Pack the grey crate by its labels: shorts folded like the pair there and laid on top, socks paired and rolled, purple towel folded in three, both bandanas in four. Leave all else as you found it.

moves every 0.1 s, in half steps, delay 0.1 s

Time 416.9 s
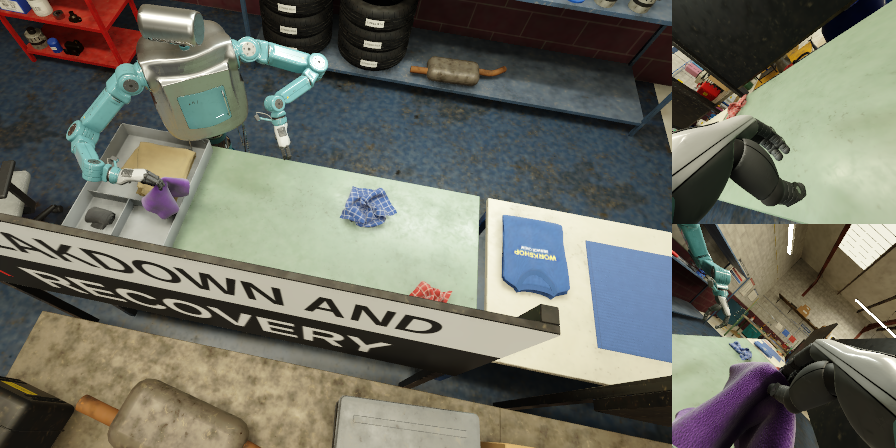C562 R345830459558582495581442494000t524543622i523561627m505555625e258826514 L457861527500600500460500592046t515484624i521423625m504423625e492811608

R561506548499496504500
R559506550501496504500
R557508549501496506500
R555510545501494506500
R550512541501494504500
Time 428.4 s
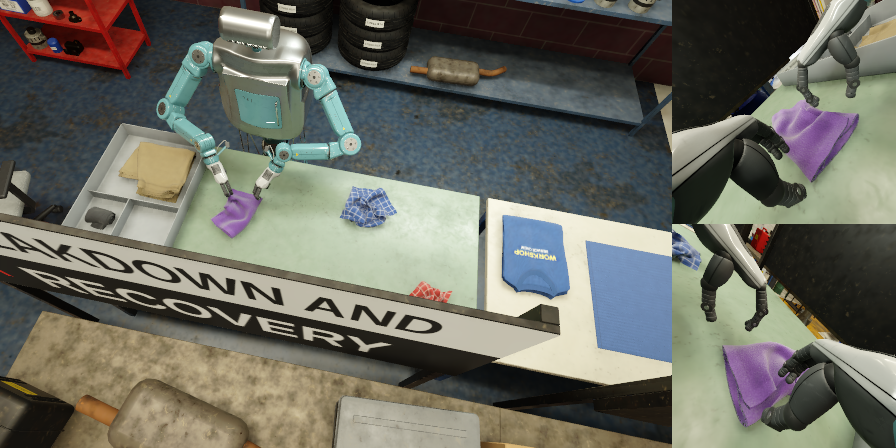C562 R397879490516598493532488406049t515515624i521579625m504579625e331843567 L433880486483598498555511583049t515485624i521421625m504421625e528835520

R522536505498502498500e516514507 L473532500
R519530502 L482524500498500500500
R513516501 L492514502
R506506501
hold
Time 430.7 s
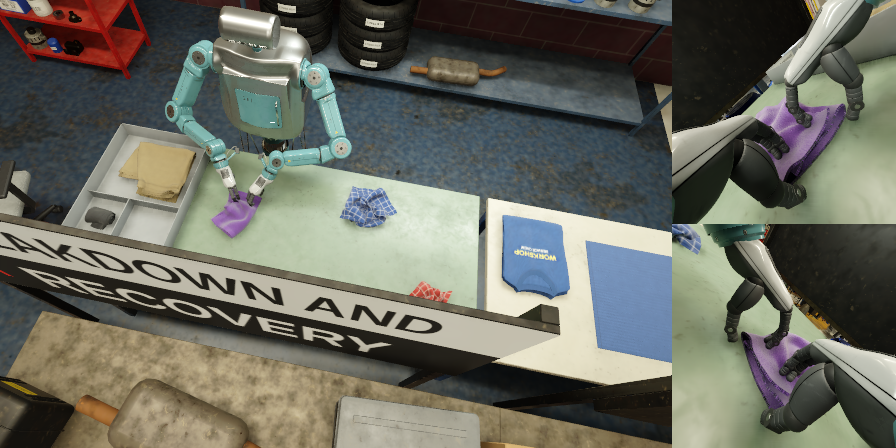C562 R402892492514599490529487405054t515513624i521582625m505582625e336849571 L426892485484599495557513581049t514486624i521421625m504421625e520842521

R503508493t502528494i499481497m500491498 L499508494t502470492i500520496m500511498
R501506496502500500500t503534489i499475494m500486498 L499506496500500500500t502472491i499520495m500511498
R501506496500500500500i499479495m500487499 L499506496498500500500t502479493i499517496m500511499
R499508496498500498500t501515495i500485496m500489499 L499508496498500502500t501489497i500512497m500509499
R499508496t500505500i500490498 L499508496498498502500t500496500i500508499m500505500
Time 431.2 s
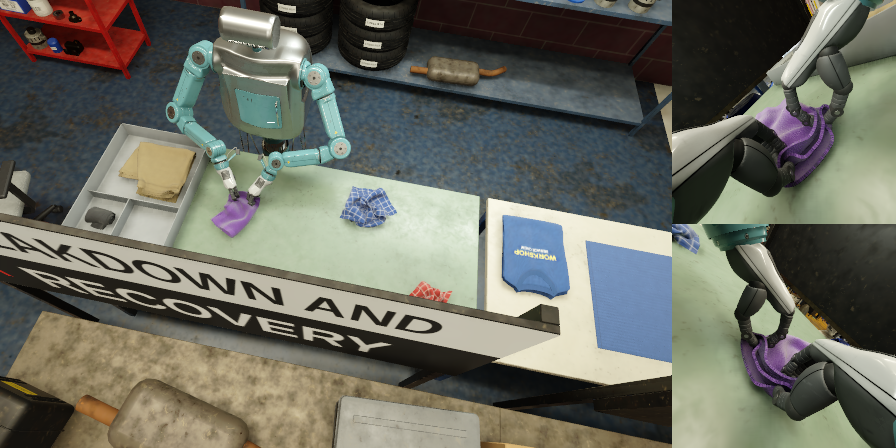C562 R403892490513599490529486405007t517544618i520563623m505569623e337849570 L425892484483598494557515581005t517456618i520439622m504434622e519842521

R499508496498500500500t500503500i500492498m500495500 L500508498496498501500t500497500m500505500
R499508496498500498500t499499501i500494499 L499508496496500501500t499501501i500505499m500503501
R499508496496500499500t499500501 L499508496497500503500i500505499m500503501
R499510496496502499500t499499502i500496500m500498501 L499508494497500503500t499501502i500503500
R501508496496502499500t500508498i500492498m500496500 L501508496495500503500t500493498i499507498m500504499
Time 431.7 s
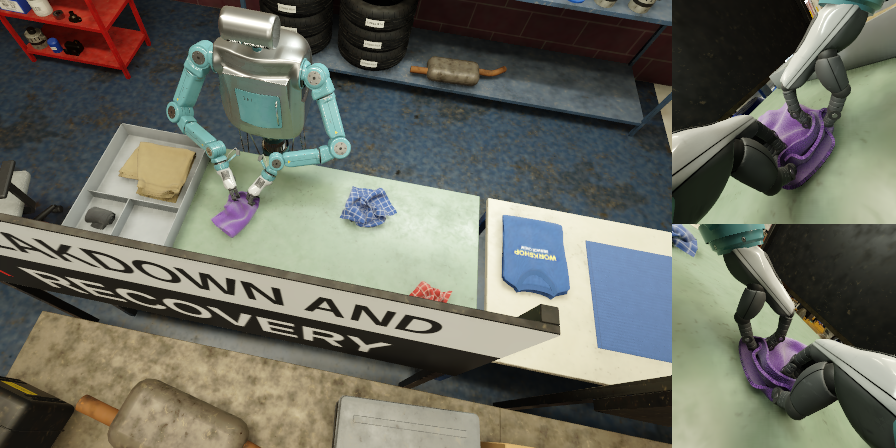C562 R403892489515598485529482406006t517541621i521560624m504564623e338850571 L424892483480598490556520580004t517459620i521441623m504438623e519843523

R501508494493500497500t501514494i500489496m500494499 L501508494495500505500t500488496i499510497m500505499
R499508494491500498500t502523489i499483493m500491497 L499508494495500505500t502478489i499517493m500509497
R499508494491500498500t502523489i499482493m500491497 L499508494493498504500t502477488i499518492m500509497
R499508496493500497500t502523488m500491497 L499508496495498503500t502476488i500518492m500509497
R499508494t503524488i499481492m500491497 L499508496t503476488i500519492
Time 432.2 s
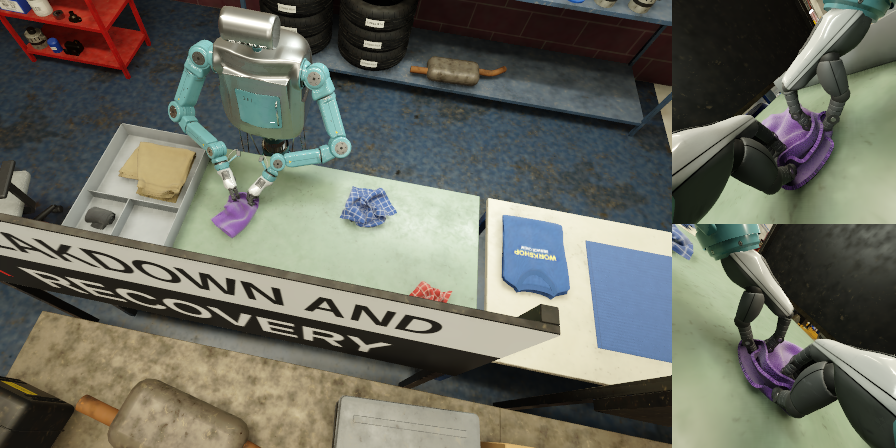C562 R404892487517596478528474408002t517542621i521559624m504560623e339851573 L423892481476596484555527579001t517459621i520442624m504442623e519845525

Ri499481492 Lt503476488m501509497
Rt503525488i499480492m501491497 L501508496t502475488i499520492m501509497
Rt503526487i499480491m501491497 Lt503475487i502520491
R500508500i497479491m501490497 Lt502474487i500521491m501510496
Rm500490496 Lt500473486i493518492
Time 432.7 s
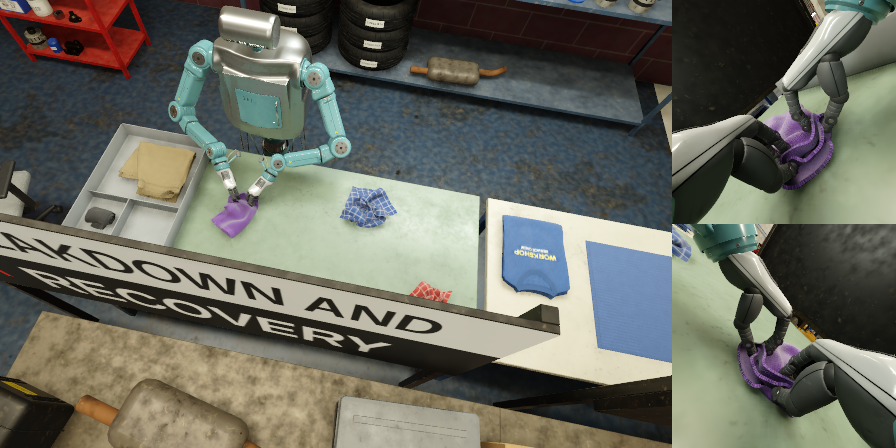C562 R404892486518595476528472408001t517542622i520558624m504559624e339851574 L423892481475595483554528579000t520459622i527444624m504443624e519845526

Rt503527486 Li494519491
Rm500490496 L502510500i498521490
Rt500528485i491483492m500490496 Li495520491m500510496
Lt502473486i499522490
Rt500529485
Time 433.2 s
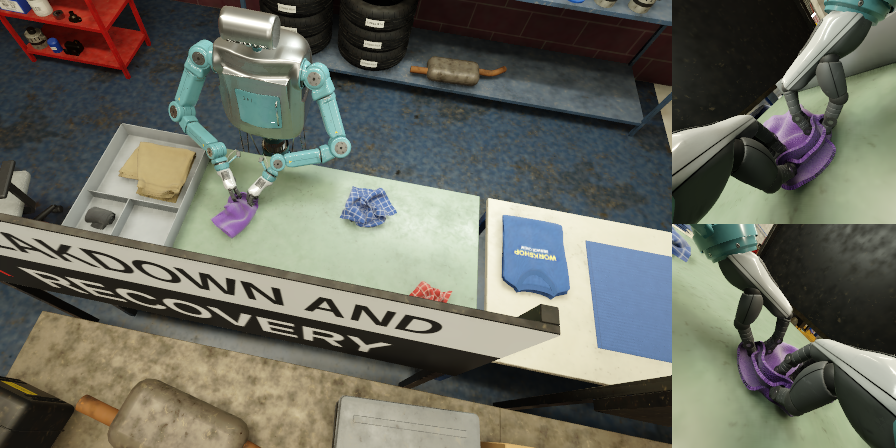C562 R404892486518595476528472408000t520541622i529555624m504557624e339851573 L423892481475595483554529579000t516458622i518442624m504444623e519845526

Ri492481491
Rm501490496
Ri493480491 L502510500
Ri495479490 Lt502472486
hold
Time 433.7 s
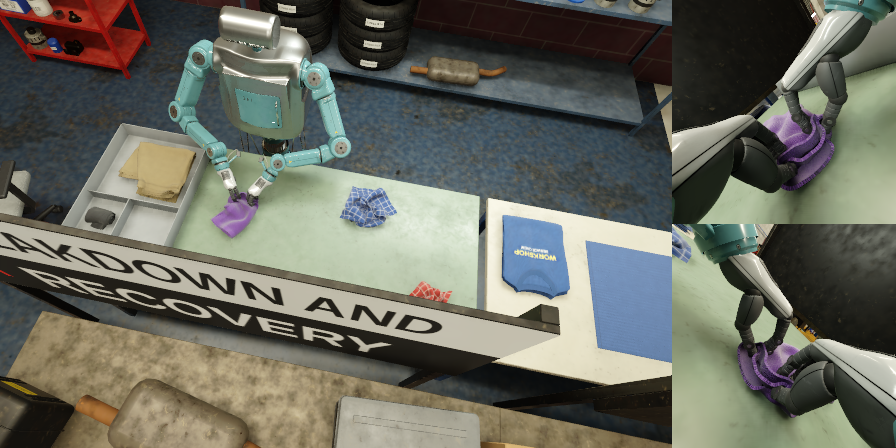C562 R404892486518595476528472408000t517542622i524556625m504557624e339851573 L423892481475595483554529579000t518458622i520443625m504444624e519845526

hold
Ri498478490 Lm501510496
R498504500 L502504500i499523489
R496492499504502501500 L502492500503500497500
R495474497504504501500t504529485m501489495 L502474498505500497500m500511495
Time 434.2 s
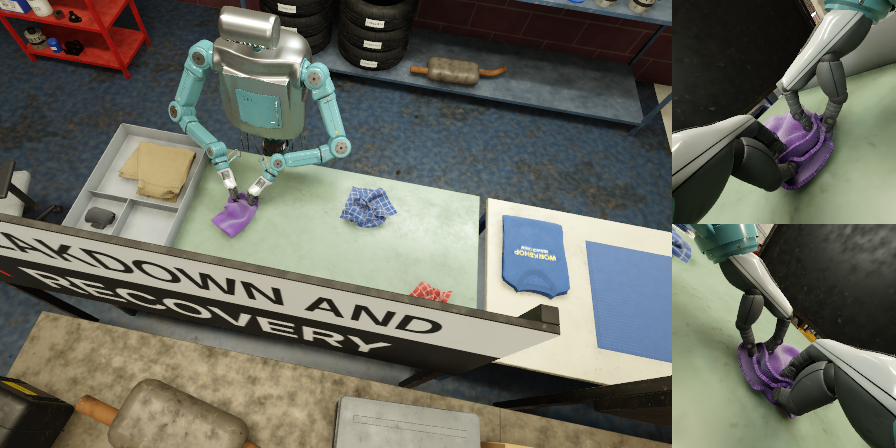C562 R404891486518596476528472408000t516542622i520557625m504557624e339851573 L423892481475595483554528579000t518458622i521442625m505444624e519845526

R497452495506504501500 L501450494505500497500t501472485
R496436493506504499500i500478489 L498434492505498497500
R496432491504506499500 L497430488i498524489
R494434485 L494432485
R493434479500504500500i499477489 L496434481e495470468
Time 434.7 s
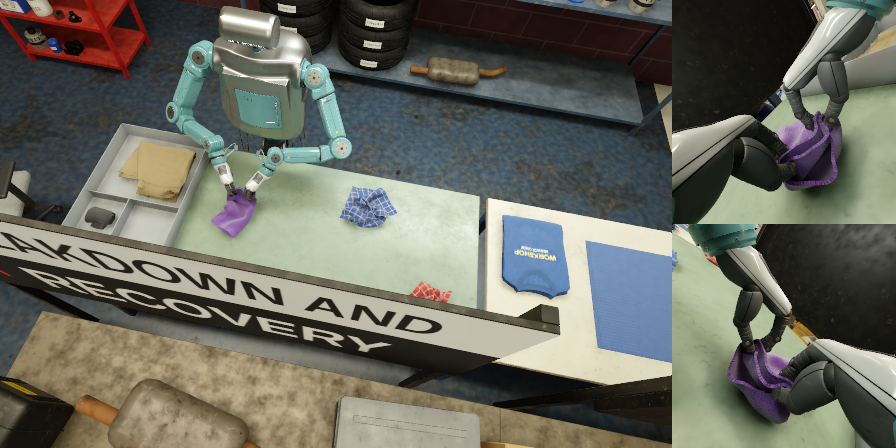C562 R403878485517596480524476406000t516542623i521557625m504557625e337849569 L423878479478597486554524580000t518458622i521442625m504446624e519841520

R492434475500504500500 L495436477t502471485e492468467
R492434473500504500500 L494436473500498502500e491470469
R491436471500504498500 L491436471
R491438471500504498500 L493438471m500509496
R491440469498504500500 L493440469
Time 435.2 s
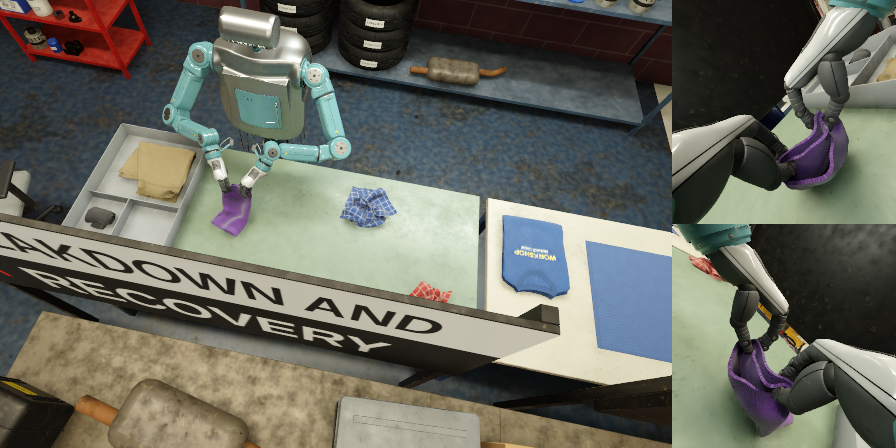C562 R401860478517596479520476405000t516542623i521557625m504557625e337844560 L421860472477596486554524581000t518457623i520442625m504446624e517833512

R490442467498504500500 L492440467498498500500
R492442465498504498500 L490442465497498503500i500525488
R491442461496504499500e502468463 L491444463m502509495
R491444461 L493444461
R491446459496504501500 L491444459497500503500t502471484
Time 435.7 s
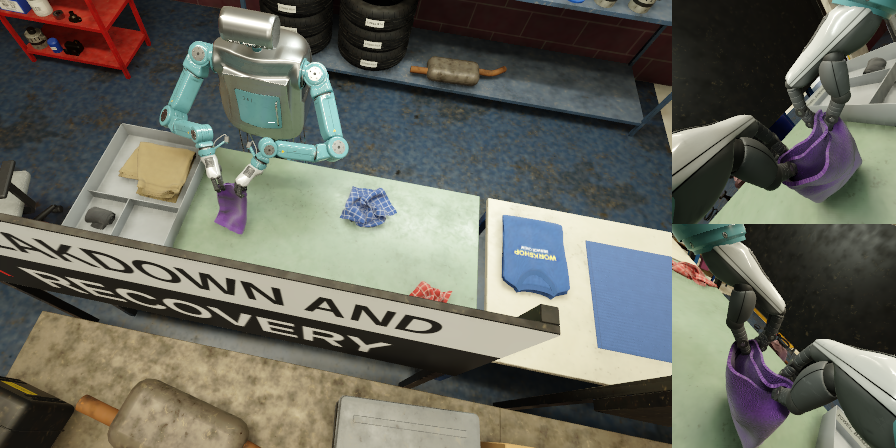C562 R398845468516596476517473405000t516542623i521557625m504557625e338837550 L419845463476596485553526581000t518458623i520442625m504446624e513826506

R491446459 L490446457
R493446459496504499500 L492446457497498503500m500510495
R493446459 L491444459497498503500
R491446459496502499500 L491446459494500501500
R490446457494500499500 L492448457494500501500e486466483
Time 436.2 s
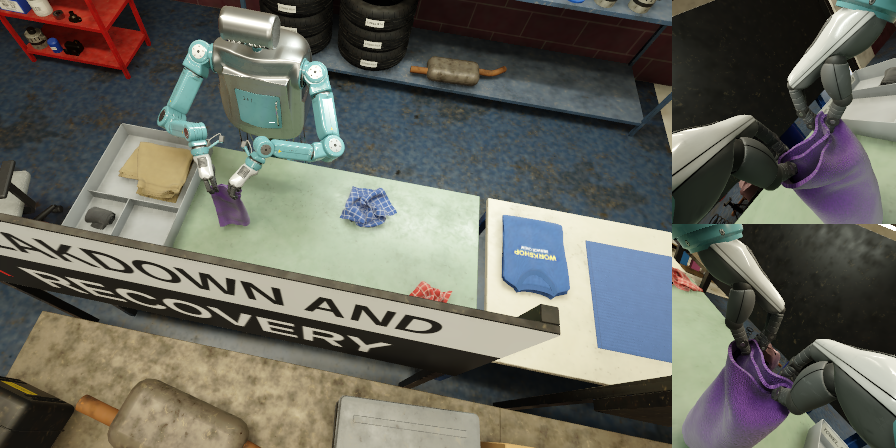C562 R396830457516595473514471405000t516542623i521557625m504557625e341829540 L417830452474595482551529581000t518458623i521442625m504446624e508818500

R492448457494500499500 L492448457495500503500e486464483
R493452461494500499500 L493452461
R495462468 L495462468497500503500
R495474479 L495474479
R497488488 L498488490
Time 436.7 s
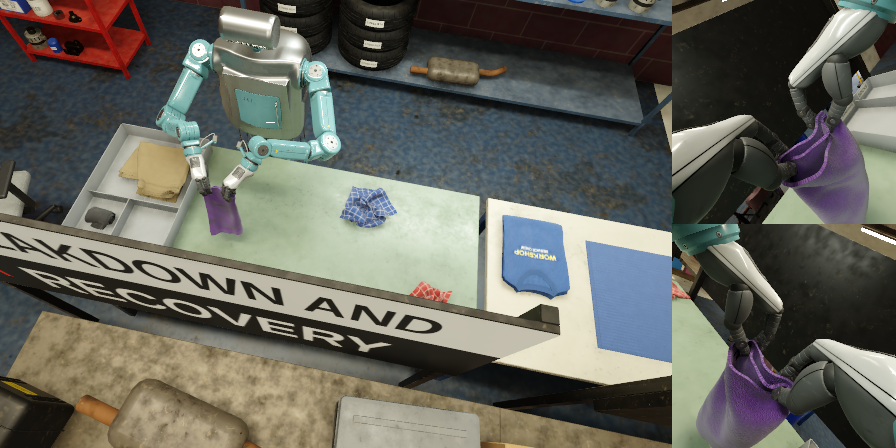C562 R394818447517594469514467407000t516542623i521557625m504557625e343820533 L415819442473594479551533579000t518457623i521442625m504446624e504810496

R499496496498502500500 L501496496
hold
hold
hold
hold
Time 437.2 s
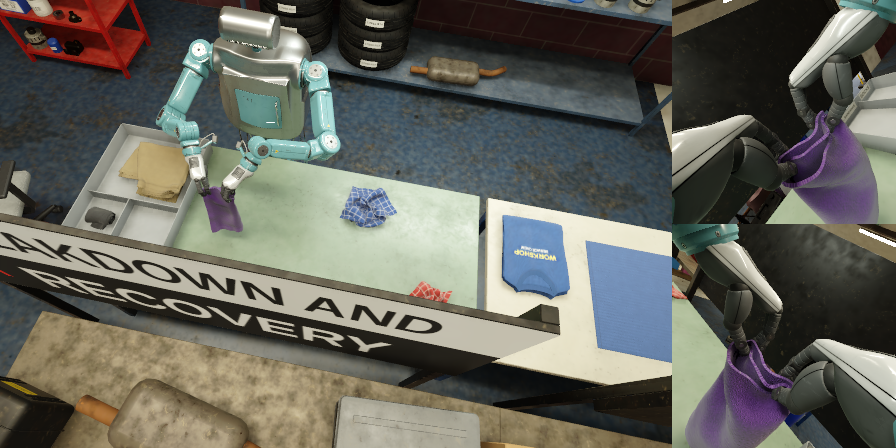C562 R394817446516594469514466407000t516542623i521557625m504557625e344819532 L415818441472594479551533579000t518457623i521442625m504446624e503809496

hold
hold
hold
hold
B500498500
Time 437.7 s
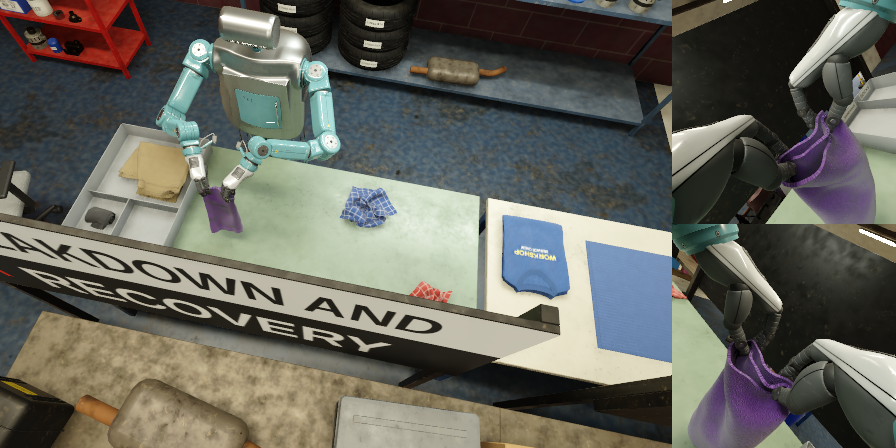C562 R394817446516594469514466407000t516542623i521557625m504557625e344819532 L415818441472594479551533579000t518457623i521442625m504446624e503809496

B502491501
B504482501
B507472502
B509462503
L496500501 B511454503
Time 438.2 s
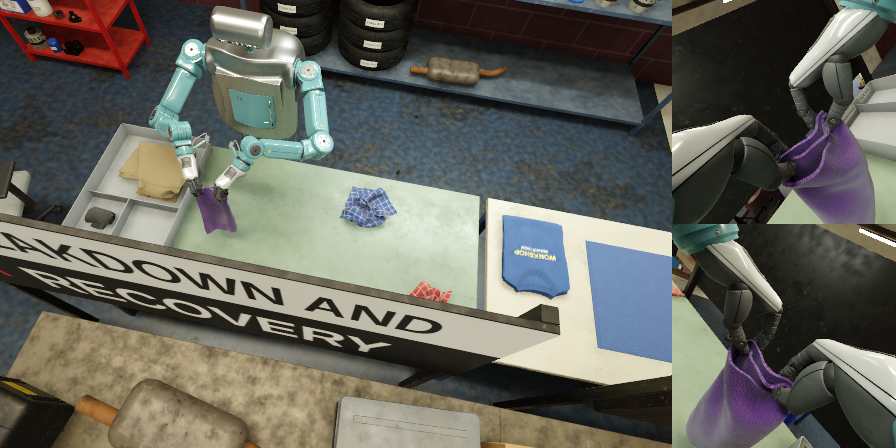C562 R386817446516594469514466407000t516542623i521557625m504557625e337819532 L406818441472594478551533580000t518457623i521442625m504446624e496809496

R498500500500498498500 B512448503
B514443504
B515439504
B515437504
R498500500 B515436504
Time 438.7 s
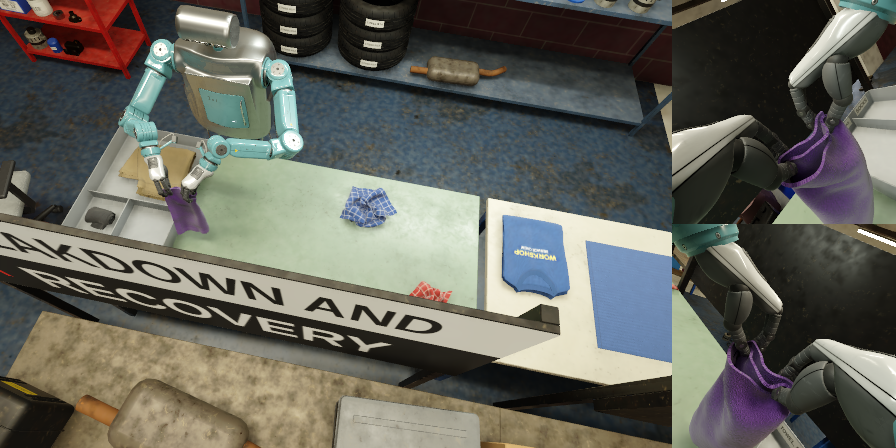C562 R356817445517593469516466407000t516542623i521557625m504557625e307819530 L376818440473594478550533580000t518457623i521442625m504446624e467809496

B515436504
B514438504
B514443504
B513448504
B511455503
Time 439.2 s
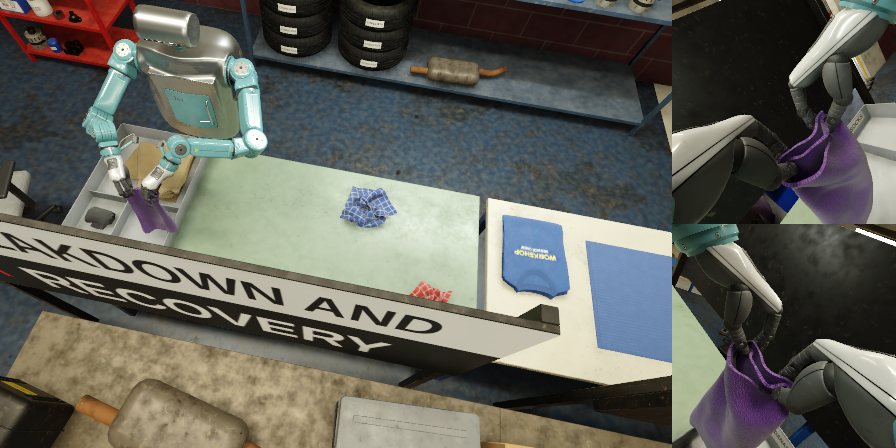C562 R323817443518593469517466408000t516542623i521557625m504557625e272819527 L343818438473594478548533581000t518457623i521442625m504446624e433809496

R502500500 B508462503
B506471502
B505480501
B503491500
hold
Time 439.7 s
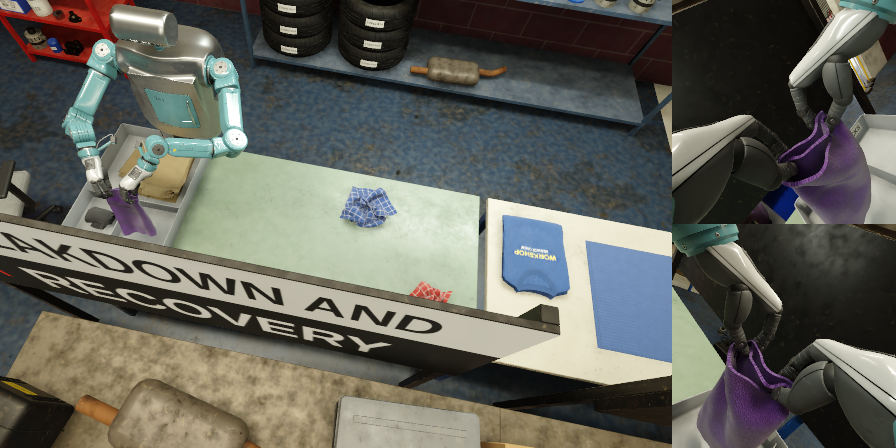C562 R306817442518593469518466408000t516542623i521557625m504557625e253819526 L327818437474594477548533581000t518457623i521442625m504446624e414809496

hold
hold
hold
hold
hold
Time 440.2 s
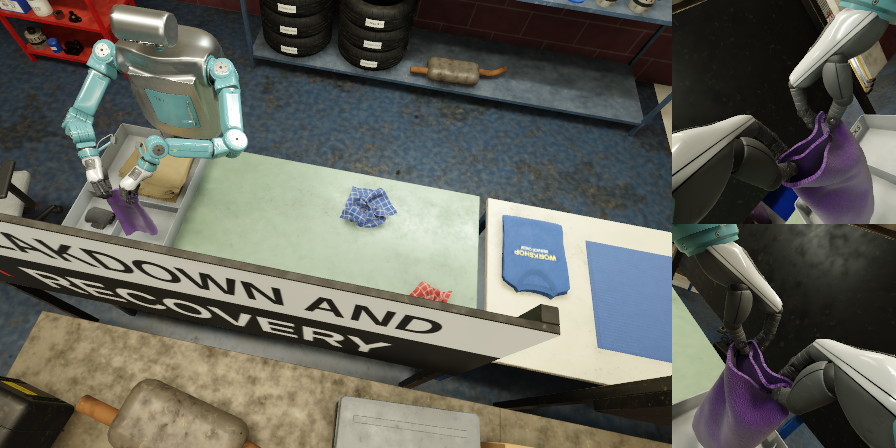C562 R307817442518593469518466408000t516542623i521557625m504557625e253819525 L327818437473594477548533581000t518457623i521442625m504446624e414809495

hold
hold
hold
hold
hold
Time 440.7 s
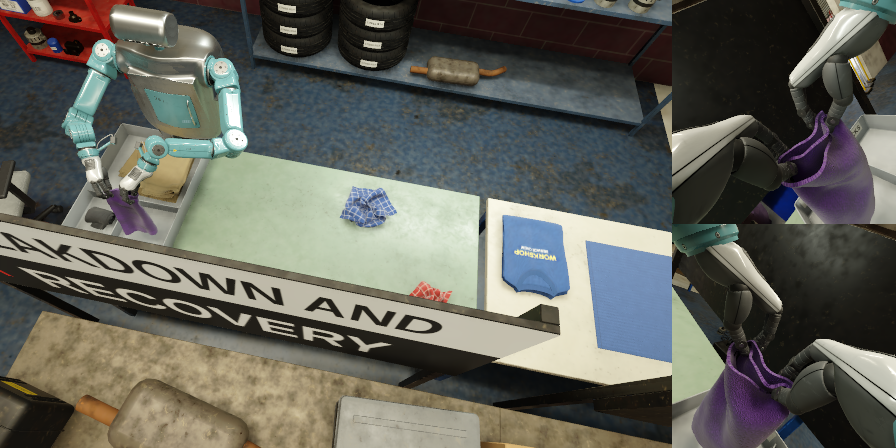C562 R307817442518593469518466408000t516542623i521557625m504557625e253819525 L327818437473594477548533581000t518457623i521442625m504446624e414809495

hold
R496502489 L496500489498500500500
R491502475498502500500 L493502475
R484504460494502501500 L488506459496498503500
R481508451492502499500 L485508452494498503500
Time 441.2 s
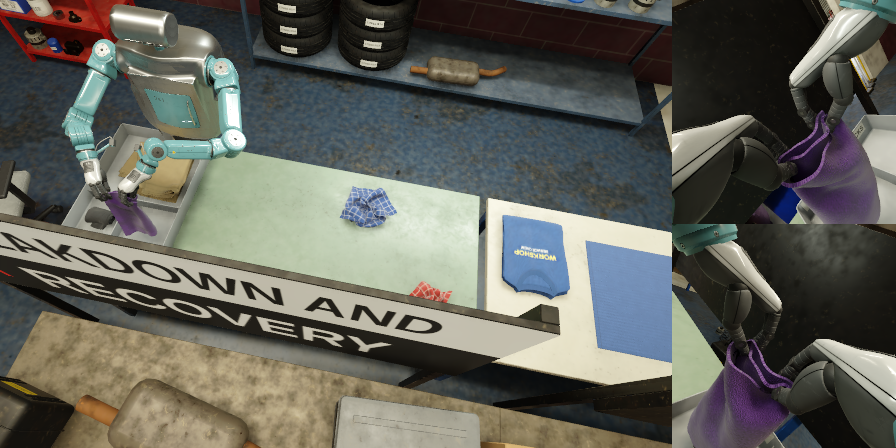C562 R306818438518593468517465408000t516542623i521557625m504557625e253819525 L326818433473593477547534581000t518457623i521442625m504446624e412809495

R480514449492504499500 L484512448493498503500
R483516450494504499500 L484516448493498503500
R485518450494504501500 L489520449493498503500
R485520452492504501500 L489520451492498501500
R487522454492502499500 L489520453492498501500
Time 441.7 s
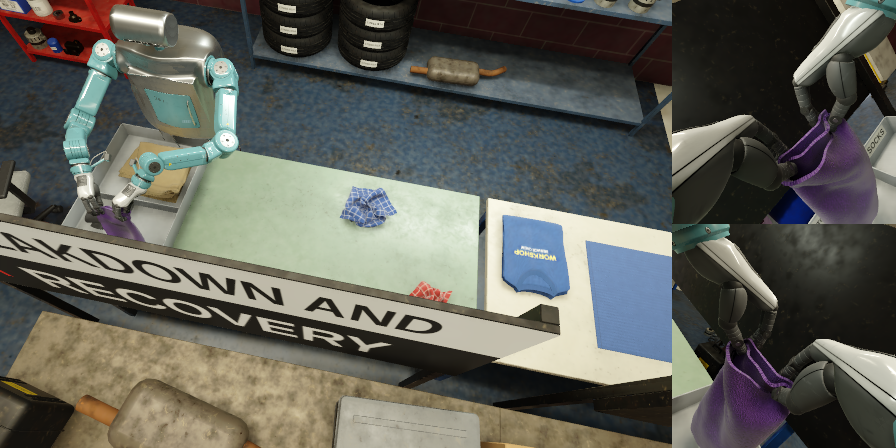C562 R301822424517591462515460410000t516543623i521557625m504557625e257817523 L323822420471591471545540580000t518457622i521442625m504446624e405809494

R485524454492504499500 L492522455493498503500
R487526454494504499500t504529484 L493526452494496503500
R487530452494504501500 L495532450494496503500
R487536452494504499500 L495536450494496503500
R488540457494504499500 L496540456494496503500
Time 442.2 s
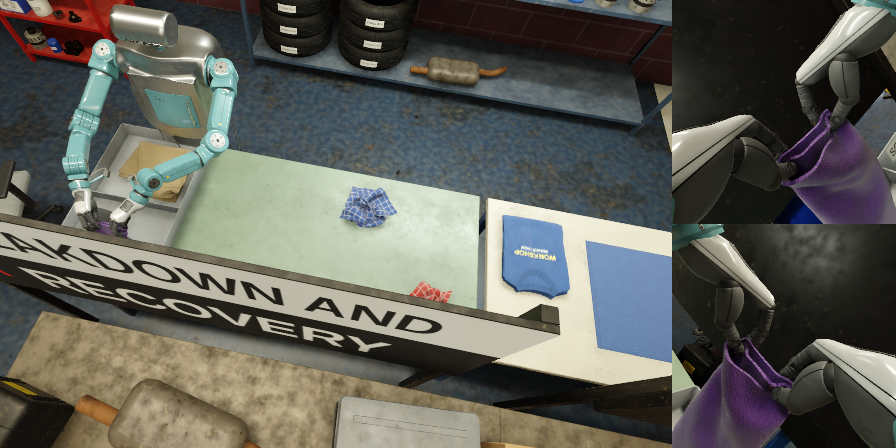C562 R298829412516589457512455412000t516543622i521557625m504557625e262816520 L320829407470589465543545578000t518457622i521442626m504446624e396809494

R491544473 L498542470
R494544489 L501544486
R497548507502502502500 L505546505502498498500
R502550522506502501500 L508548521506498497500
R504548532506502501500 L510548531506498497500
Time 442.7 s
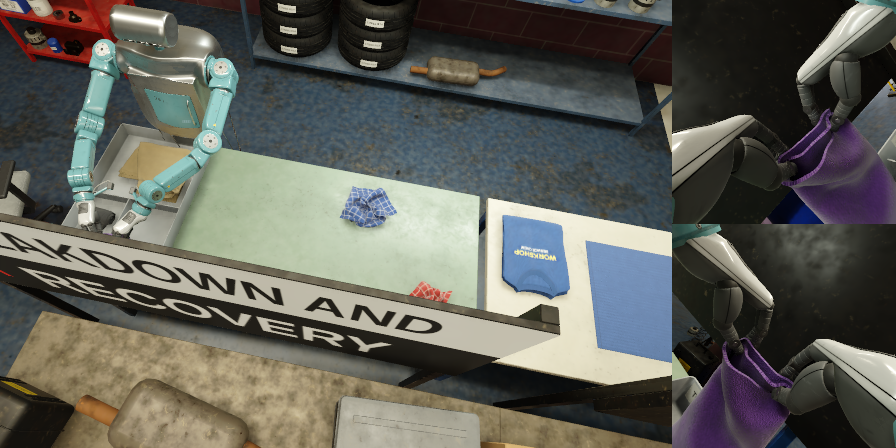C562 R297840408515588456511454412000t516543622i521557625m504557625e268816519 L319840403470588464541546579000t518457622i521442626m504446625e389810496

R503546536506500501500 L511546535506500497500
R503544540508500501500 L511542537507500497500e534528508
R504540542508500501500 L511540539507500497500
R504538542508500501500 L512538541507500497500
R504538542509500502500 L512538543507498497500
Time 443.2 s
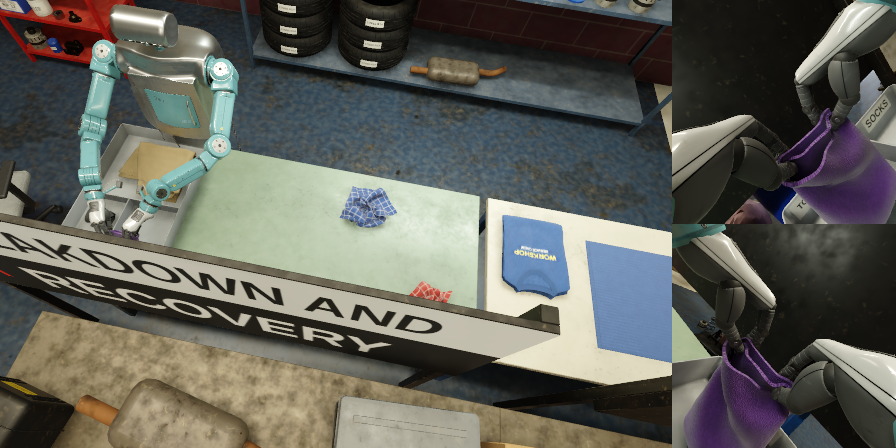C562 R299852417515591461511459409000t516543622i521557625m504557625e264826525 L321852413472591469542540581000t518457622i521442626m504446624e396819498

R506538544509502502500e482526524 L512536543507498495500
R504538544508502501500m501488495e482526526 L512538541507500495500
R504540544510500500500 L510538541509500496500
R504540542510500500500 L512540541509500496500
R506540542511500502500 L511540539509500494500
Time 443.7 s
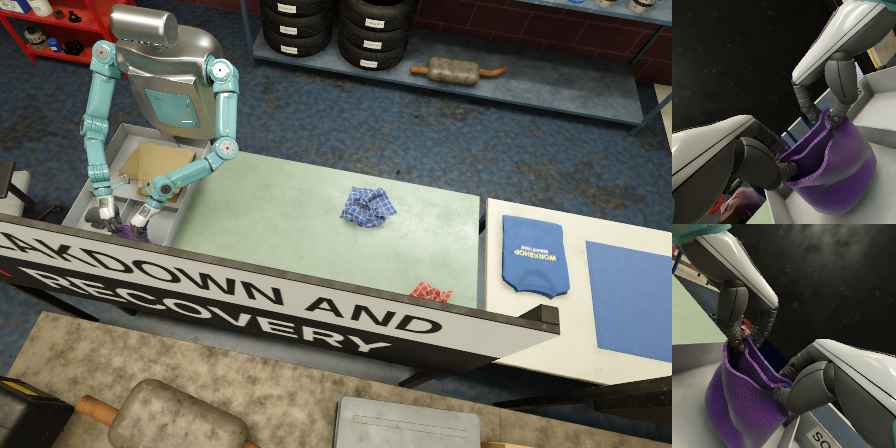C562 R301862428514594468511466407000t516542623i521557625m504557625e261834531 L323862424475594475543534584000t518457623i521442625m504446624e402826502

R505540540511500502500 L511540539509500494500
R503540540513500502500t504530484 L511540539511498494500
R503540540513500502500 L511540539511498494500
R503540540513502502500 L509540539509500494500
R504542542513502502500 L509540539509500494500
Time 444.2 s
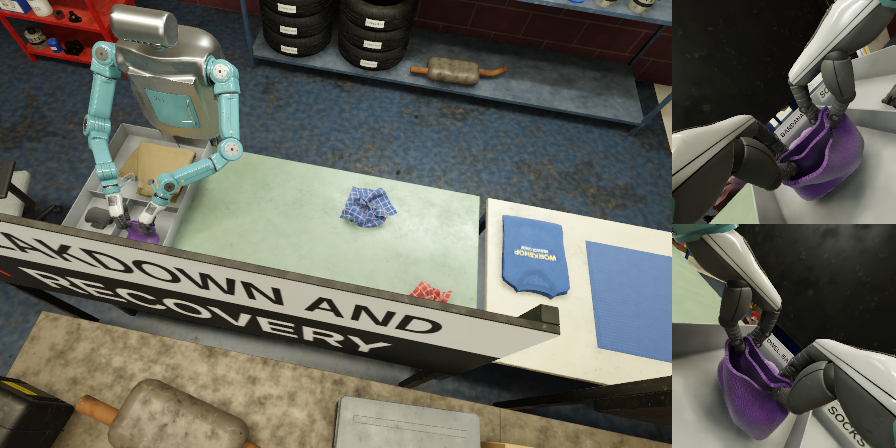C562 R303872439513596477512475404000t516543623i521557625m504557625e259839537 L325872434480596483545525586000t518458623i521442625m504446624e405832505

R506542542513500502500 L511540539511500494500
R505542540513500502500 L511540539511500494500e514510510
R505542540513500502500 L511540539511500494500e514510508
R503540538513500502500 L511540537511498494500
R502534532511500502500 L510534531509498494500
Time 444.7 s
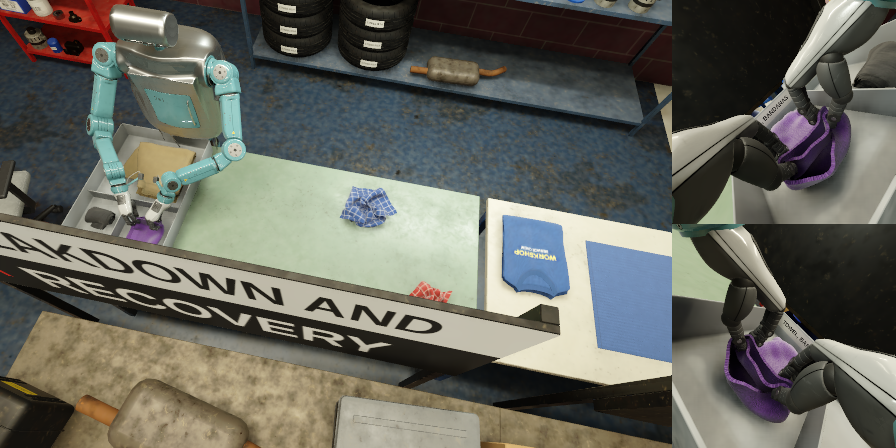C562 R305883449512598486512485402000t516543623i521557625m504557625e259844542 L327883444484598492546515588000t518458623i521442625m504446624e408836508

R500524522509502502500 L506524523507500497500
R499514514 L506512513
hold
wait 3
L504500499
R496502503502500500500 L504502499502498498500
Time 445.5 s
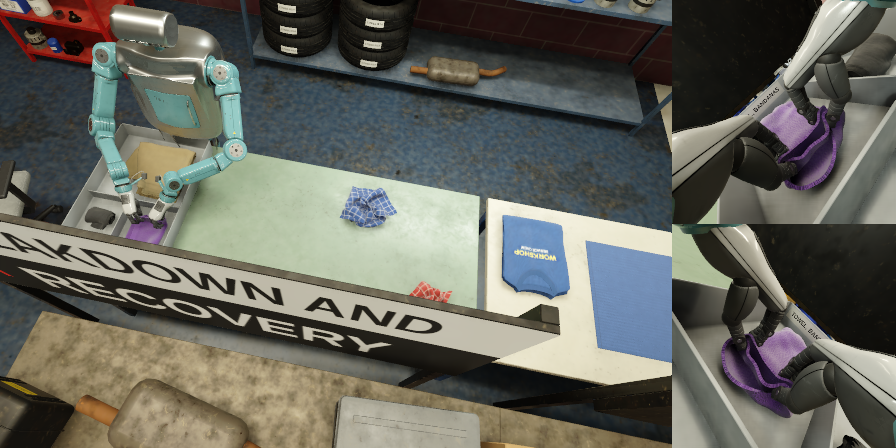C562 R305887453511599491512489401000t516543623i521557625m504556625e259846544 L328887449486599496546511588000t518458623i521442625m504446624e408838510

R494506503504500501500 L502506500503498495500
R494510503508500501500t503528485i498478489 L502510502507498495500t502472485i499524489m501509495
R496510503511500502500t501517493i499485494m500493497 L502510502509500494500t500482493i499516494m501505498
R498508502511500502500t499500499i499498498m500501499 L504508501509500494500t498500499i500503498m500497500
R498506502513500502500t498490501i498504500m500505500 L504504499509500494500t497509502i501497500m500492501
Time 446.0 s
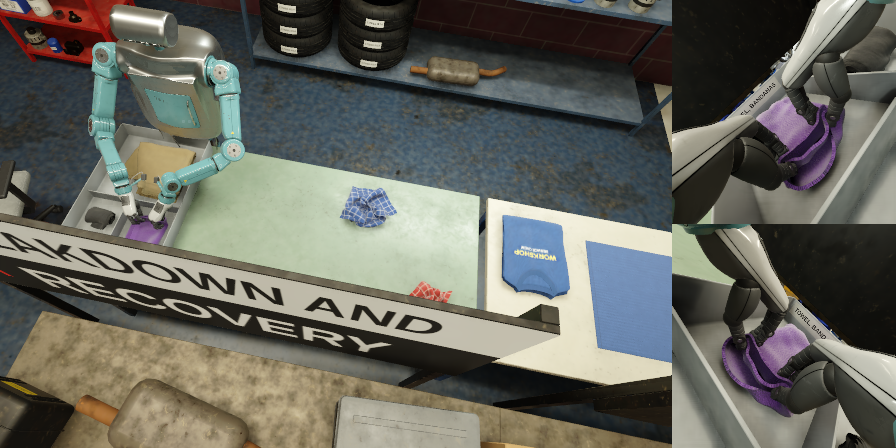C562 R305889454511599496512495401000t517542623i522557625m504556625e260845543 L327889449489599500546505589000t518458623i520442626m504446624e406837509

R498504500513500502500t498491502 L502504498511498494500i501498500m500493501
R498502498515500503500t499487501i499507500m501508501 L502502498513498492500t497513501i501493500m500490501
R500498498517500503500t499493501i499505500 L500498498515500491500t498509500i500495500m500494500
R500494498521500502500t500493500i500510500m500512501 L500496498519500490500t499509500i500490500m500489500
R502494500523500502500t500498500i500506500m500508501 L498494500521500490500t500501500i500495500m500494500
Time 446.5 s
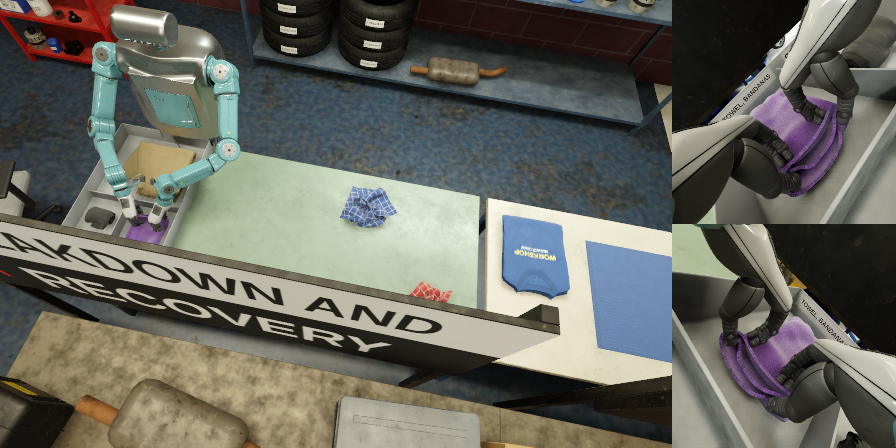C562 R305889454509599509512508401021t515528625i520564625m505564625e262842538 L328889449495599511546492589021t515472624i521436625m504435625e402834507

R503492504523500502500t500495500i500510500m500512501 L498490502519500490500t500505500i500490500m500489500
R503488507519500503500t500497500m500507500 L499486508517500491500t500503500m500493500
R503484514515500503500t500494500i500508500m500509500 L503484514515500491500t500506500i500493500m500493500
R501480518511500502500i500501500 L505480515509500494500i500498500m500499500
R499472518t500495500i501500500m500502500 L507474517t501505500i500499500
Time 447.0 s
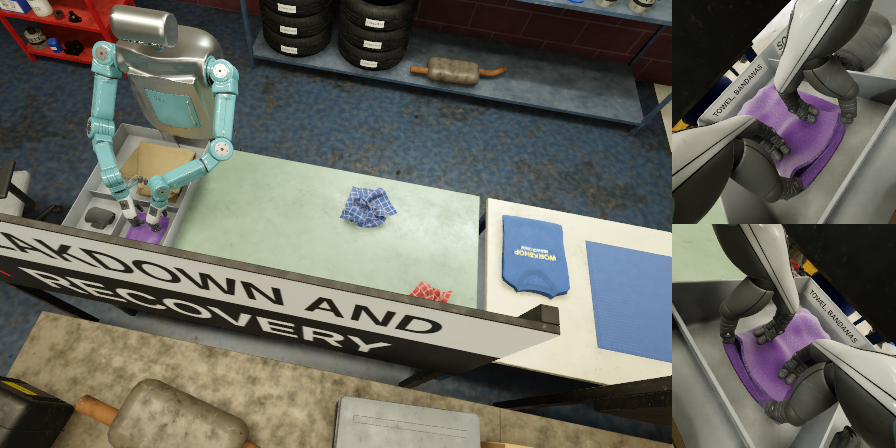C562 R305886457506596526512525404039t515522625i521576625m504577625e265837532 L328886452503596526544475586039t515478624i521425625m504424625e396829503

R497464517500500500500t500496500i501500500m500499500 L509466517i500499500m500500501
R495454517492500499500i500501500m500498500e470500512 L511454514495500505500t500503500m500499500
R492446514485500497500t501497500i500502500e462500515 L512444508487500508500t500503500i500498500
R488440510481500497500 L515438503483500509500t500502500m500499500
R481438508481500497500 L518438501481500510500e548488497
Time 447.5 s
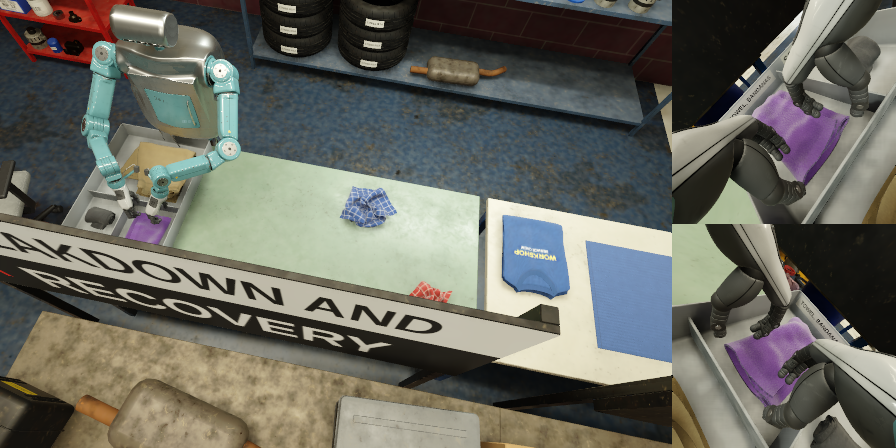C562 R304874461508598519512518402044t515517625i521577625m504577625e259837534 L331874455500598521545481587044t515483624i521423625m504423625e404829503

R477444508481500497500 L522444498483500509500
R481458508485500497500 L520458498487500506500
R491478504492500499500 L512478500493500503500
L504494499
R500500498500500500500
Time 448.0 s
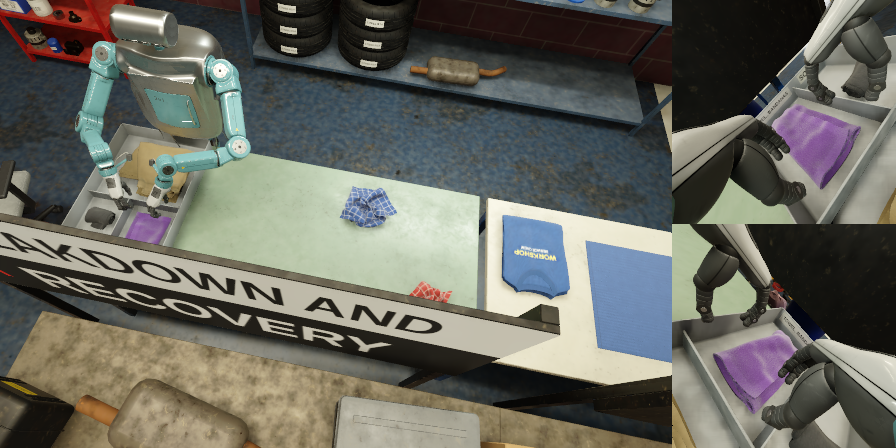C562 R300863462509599506512505401046t515516625i521577625m504577625e252837539 L335863454494599509545495589045t515483624i521423625m504423625e414827503

hold
L500500500
R504504491 L506498501
R512508479498502502500 L514496499498496498500
R522514463497504505500 L527494501496494499500
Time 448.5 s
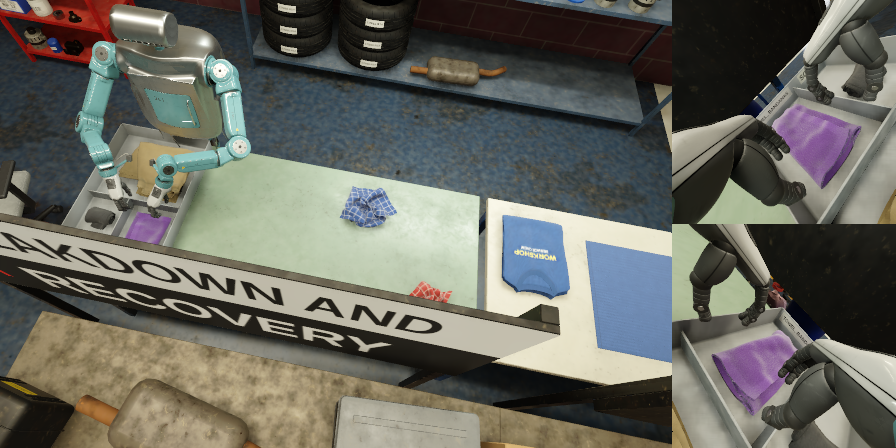C562 R300864460509599507512505401046t515516625i521577625m504577625e252837538 L336863454494599509545494589045t515483624i521423625m504423625e414827503

R526518454495506507500 L537490501496492499500
R530522452495506507500 L543490500496490499500
R526524452493506507500 L545490500493490497500
R523528457493506507500 L545490502493490497500
R519528460495506507500 L547490501495490497500
